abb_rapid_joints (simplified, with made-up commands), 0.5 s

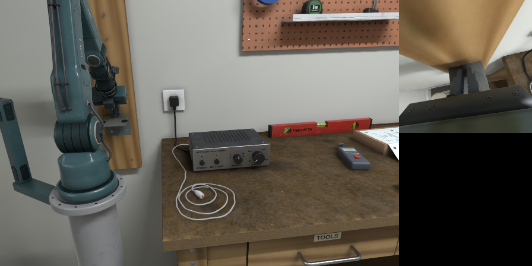R joints -33 6 142 -1 -8 -2, 331 221 1004, 53 37 -76, 57 -82 0, 10. Camera -396 -538 1271, 82 46 -34, 48 -88 -3
MoveAbsJ [-32.7,6.1,142.2,-1.5,-8.4,-1.9], v10, fine, tool0;
g_MoveTo 9.9;

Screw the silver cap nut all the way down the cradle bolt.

MoveAbsJ [-53.0,10.6,137.7,28.2,2.1,39.5], v300, fine, tool0;
g_MoveTo 7.9;
